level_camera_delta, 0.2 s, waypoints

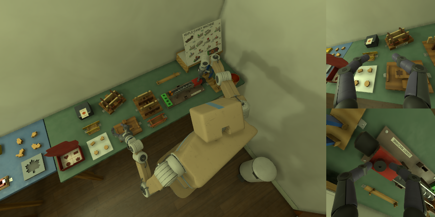R 338 1190 903, 0 100 1, -39 0 -92, 38, tips 0 -27 146, 0 27 146. L -311 1063 383, -65 37 66, 76 28 59, 51, tips 0 34 145, 0 -33 146. Base. Camera 1303, 1 89 45, 100 -1 0

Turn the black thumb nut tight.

R500500500500500500501t500499500i500500500 L499500500500501499501t500500500i500500500 B500500500
